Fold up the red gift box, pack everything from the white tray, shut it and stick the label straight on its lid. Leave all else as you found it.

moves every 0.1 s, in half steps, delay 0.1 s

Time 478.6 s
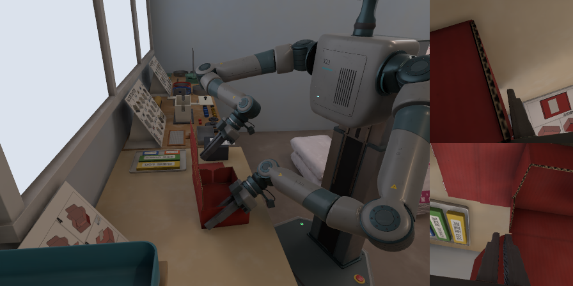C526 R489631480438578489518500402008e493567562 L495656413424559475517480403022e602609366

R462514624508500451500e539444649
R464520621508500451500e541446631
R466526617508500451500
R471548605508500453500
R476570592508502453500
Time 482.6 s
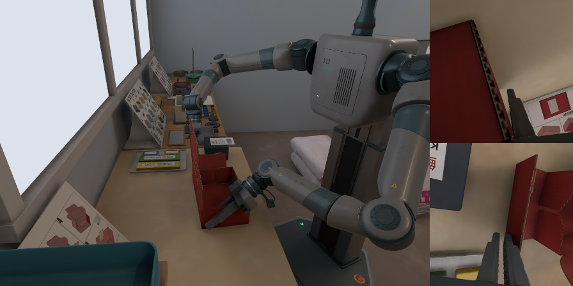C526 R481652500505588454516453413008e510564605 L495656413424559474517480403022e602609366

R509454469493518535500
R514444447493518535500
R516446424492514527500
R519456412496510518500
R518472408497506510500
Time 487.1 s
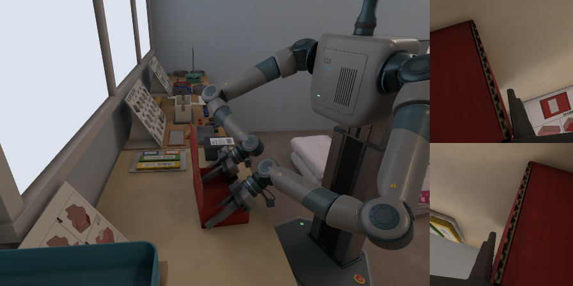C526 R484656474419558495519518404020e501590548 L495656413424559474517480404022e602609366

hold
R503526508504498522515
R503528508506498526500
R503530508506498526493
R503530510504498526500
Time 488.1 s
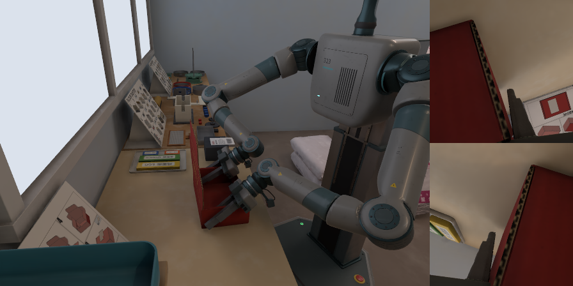C526 R484656474419558495520521404022e501591548 L495656413424559474517480404022e602609366

R502504506500506504500
R500500506500506504500
hold
hold
hold
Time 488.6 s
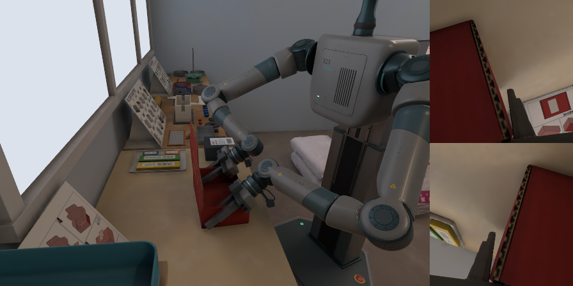C526 R484657474421561496520520404022e501591549 L495656413424559474517480404022e602609366

hold
hold
R498500502501502508540 L502508498496500504540
R498500504501502508540 L502508498496500504540
R498500504501502508540 L502508498496500504540
R500502502500500506513 L502508500498500504500
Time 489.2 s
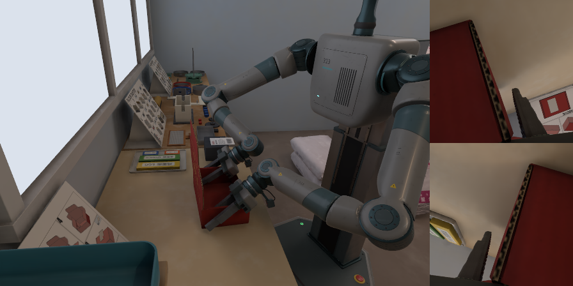C526 R484656474420560497519520404051e501591548 L495656413424559474517480404055e602609366

hold
L500508504
R510490501498502498500 L510494505504500498500
R528464502493504487500e491484509 L525468510513498489500
R545438504490504475500e484468519 L541442515520496480500
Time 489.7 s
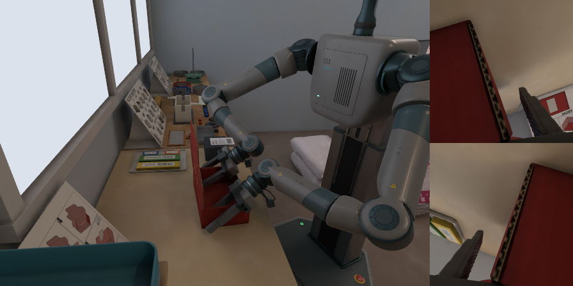C526 R484656475420559497518520404064e501591548 L495655413424559474518480404063e602609366

R553420506487504465500e480456530 L549420516524496474500
R553424510489504461500e483456536 L553422514525496468500
R547432512489504459500e485456541 L549430508525496466500
R542440517491504459500 L544438502525498464500
R538444519492502456500 L542442499523498462500
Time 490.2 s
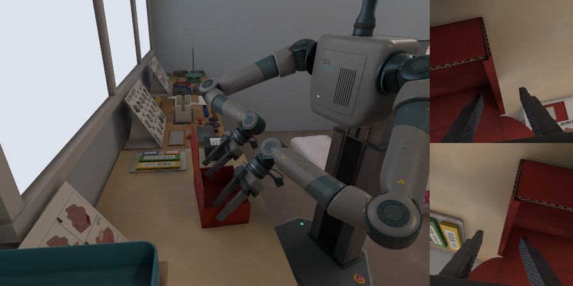C526 R493643476435576494519509402064e498584554 L504643415437575482518492402064e600601361

R536446521494502456500 L542446497523500462500
R536450519494500456500 L542446497523500462500
R531458515495500464500 L536454497519500468500
R521472510 L524470498512500479500
hold
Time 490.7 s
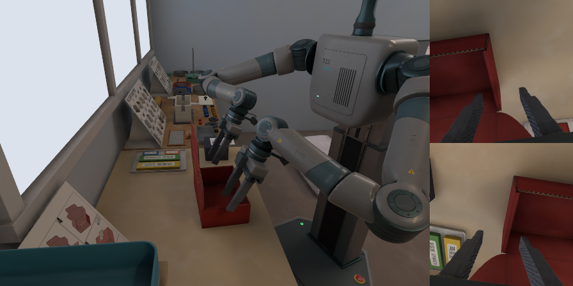C526 R500632480460591491519498402064e496575564 L512633414458591495518502402064e596591356

hold
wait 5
R502500500
hold
hold
R490500543501502494540 L499492490502506500487
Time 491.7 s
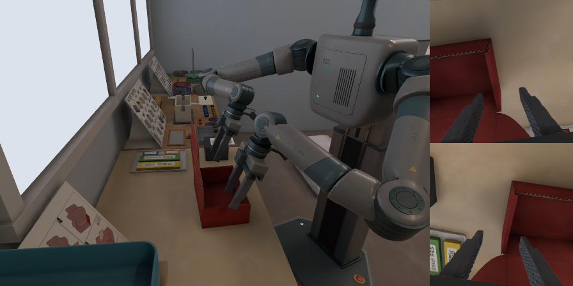C526 R502631480464593490519497402064e496574565 L514631414462593497518504402064e595589356

R477500584501504490540 L496486480504514500500
R462498620503506486540e530460640 L494482470506520501500
R454498626503506484533e536450643 L494480470506522501500
R440498617502504482500 L491482469508522501500
R422498605504504482500 L491482467508522501500
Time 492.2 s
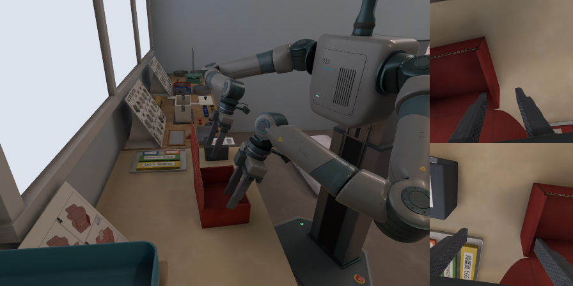C526 R497631495469595492516497401127e500569583 L513629410462593503509507401051e599587352

R405498588504504482500 L493482466508522501500
R392496573505506484500 L493482466508522501500
R385498560503506484500 L493482468508522501500
R379498546503506486500 L493482468508522501500
R376500524503506486500 L493480466508522501500
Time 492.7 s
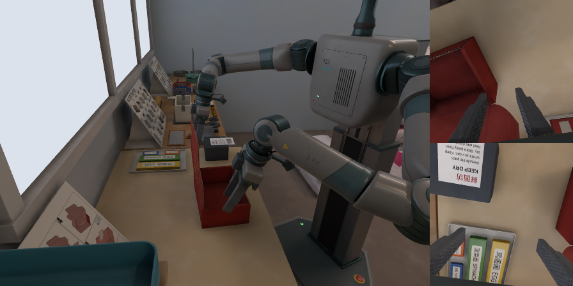C526 R477631513482598496513498401127e506562600 L511626404463592514493512401051e604583347

R374504504505504486500 L495480466508522501500
R377520488505504486500e457504415 L495482466508522501500
R382540480505504486500 L495482466508522501500
R390560479505506486500 L495480468508522501500
R402570478503504488500 L496482470506520501500
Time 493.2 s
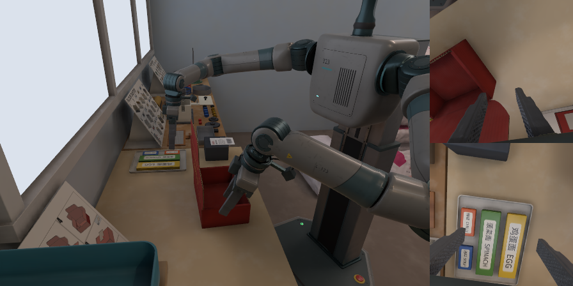C526 R452634515494600498509499400127e501562589 L509622397466591525478518404051e607579344

R433554486503504492500 L498486478504514502500
L499492488502508502500
R490508497
hold
hold
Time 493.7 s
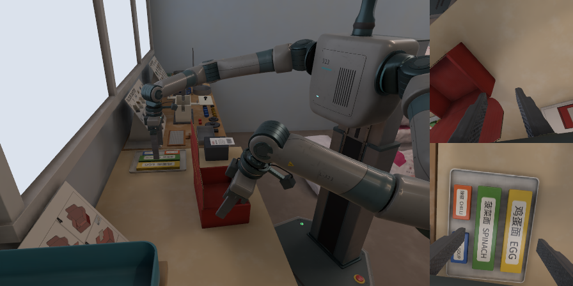C526 R438644513501600500507500400127e496566575 L508620393468590531468520407051e608578343

L502498500
hold
hold
R502498498 L504498500
hold
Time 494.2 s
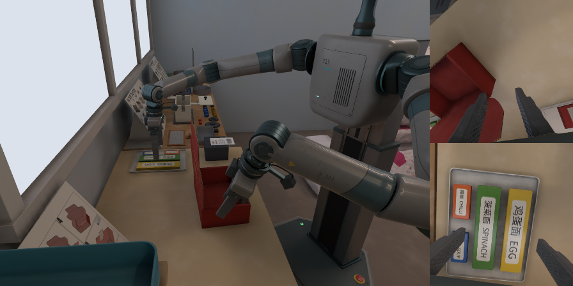C526 R438644513500600500507500400127e496566575 L508620393468590531468520407051e608578343

hold
hold
R504532502500496500500
R504566506500492500500
R504582506
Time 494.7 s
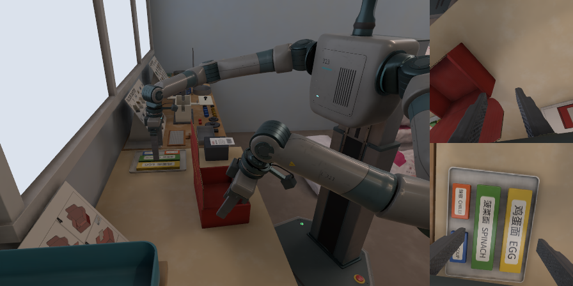C526 R438646512500600500508500400127e496566575 L508620392468590531468520407051e609578343

R502570504
R502542502498498502500
hold
hold
hold
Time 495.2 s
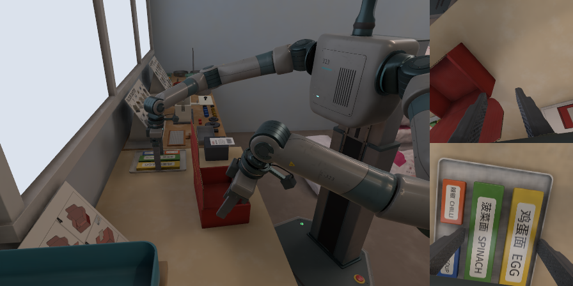C526 R439658513500600500511500401127e497572573 L508620393468590531468520407051e609578343

hold
R502498500500500500460
R502498500500500500460
R502498500500500500460
R502498500500500500460
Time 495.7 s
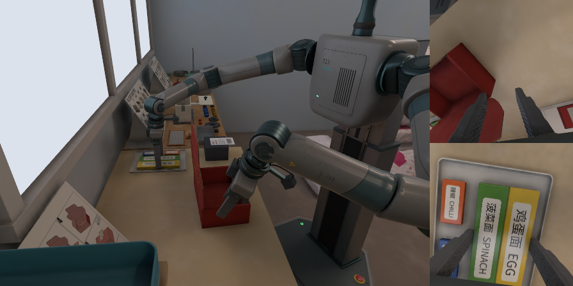C526 R439658513500600500511500401099e497572573 L508620392468590531468520407051e609578343

R502498502500500500460
R502498502500500500460
hold
hold
hold
hold
hold
hold
hold
R502498500
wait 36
R502494500
R502476500
R502454500
R502426500e490464505
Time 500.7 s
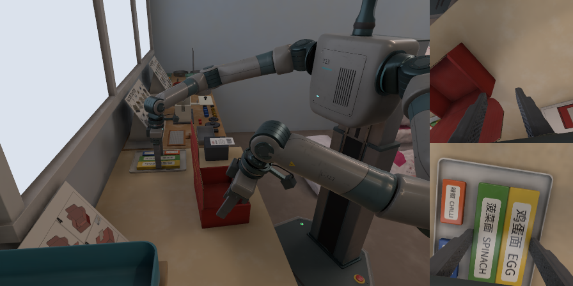C526 R439657513500600500511500401099e497572573 L508620393468590531468520407051e609578343

R502414502e491456509
R502430502
hold
hold
hold
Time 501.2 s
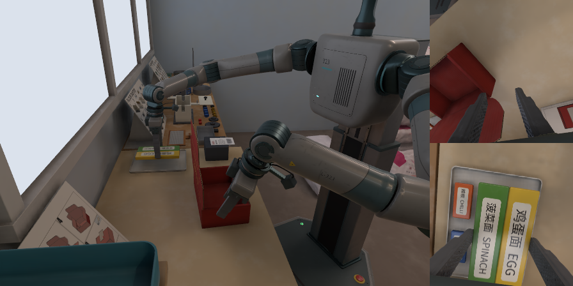C526 R439645513500600500511500401099e496566576 L509620393468590531468520407051e609578343

hold
hold
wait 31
R538470517502484502500
R575448536502468502500
R609436555502456502500
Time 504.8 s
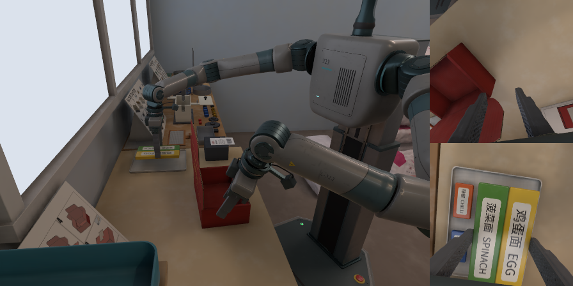C526 R439644513500600500512500401099e496565577 L508620392468590531468520407051e609578343

R625442560500452500500
R635462551500450500500
R639480535502448500500
R643492508502448500500e528490552
R647496484502448500500
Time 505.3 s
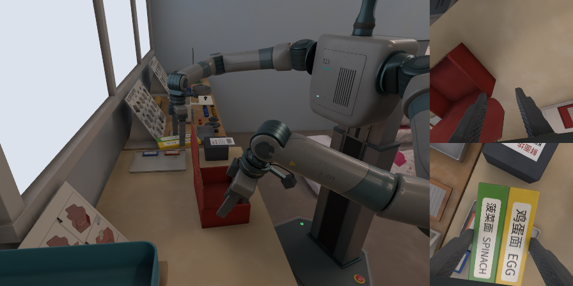C526 R463634523497600500544502410099e505560598 L509620393468590531468520407051e609578343

R647496462502450500500
R646498452502450500500
R642498442502450500500
R633498437502448500500
R616498422502448500500
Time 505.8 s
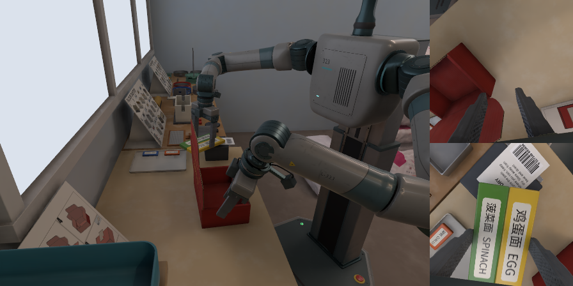C526 R494634516495600501575504434099e505562598 L508620393468590531468520407051e609578343

R595498408502448500500e455524397
R563498386502448500500e449522374
R535496371502448500500e448514360
R512496358500450502500e455510351 Le496494498
R502496353500450502500
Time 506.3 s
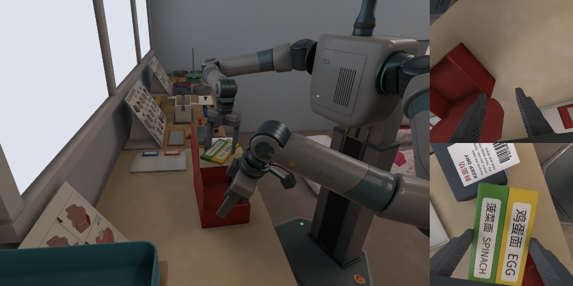C526 R509634497495600501592505462099e498566580 L508620393468590530468520407051e608578343

R496496352500450502500
R494496352500450502500
R494494350500450502500
R492500354498452504500
R492526376498460502500
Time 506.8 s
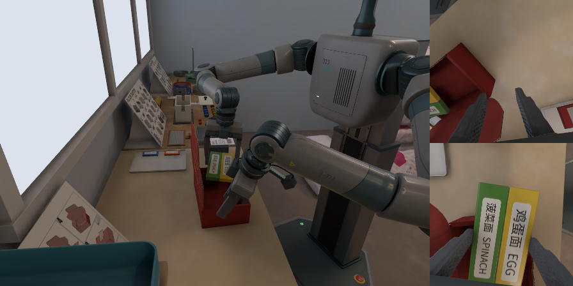C526 R508634467495600500600505497099e492567549 L508620392468590531468520407051e609577343

R492560406498470500500
R491596445500482496500
R492614475e520558476
R494604495
R496578502498500498500
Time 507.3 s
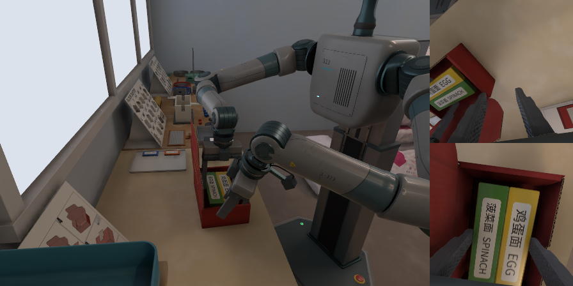C526 R506647448496600500598504518099e494573532 L509620392468590531468520407051e609577343

R498544504
hold
hold
hold
hold
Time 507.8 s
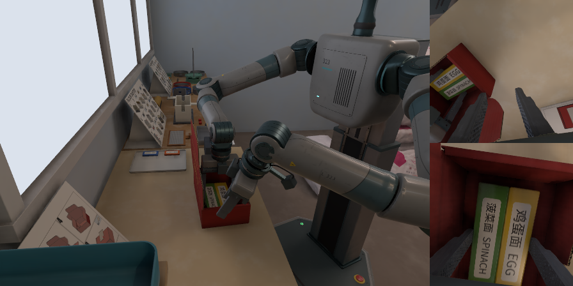C526 R506657448497600499598503518099e496578532 L509620392468590531468520407051e609577343

hold
R500498504
R500498506
hold
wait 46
R502498502500500502514
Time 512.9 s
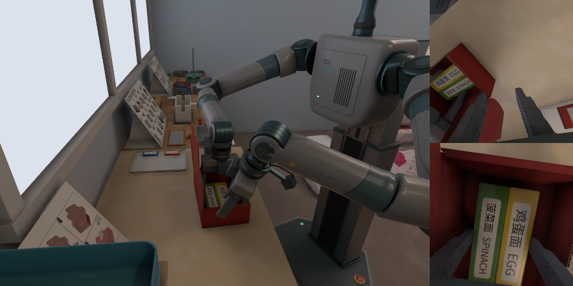C526 R505657449497600499598503518099e496578533 L509620392468590531468520407051e609577343

R502498502500500502512
hold
hold
R500496502
R502462504
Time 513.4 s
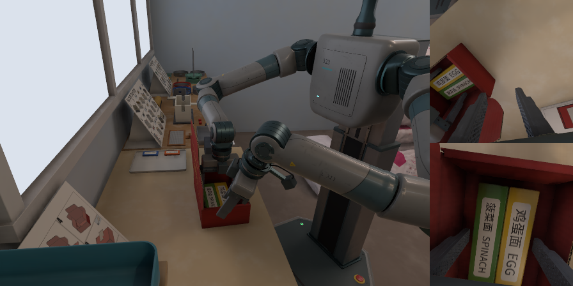C526 R506657449496600500598504518111e496578532 L509620392468590531468520407051e609577343

R506418505498500502500
R507384515498500504500
R505376534499500506500
R500406570e479442562
R493442603
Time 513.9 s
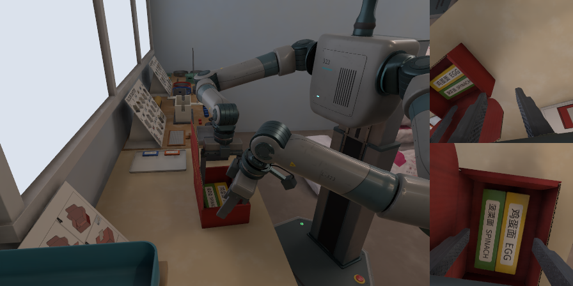C526 R506640451494600498598507518111e493571535 L509620392468590531468520407051e609577343

R487476630
R484492642
R482498644502502498500
R482500644
R482498642
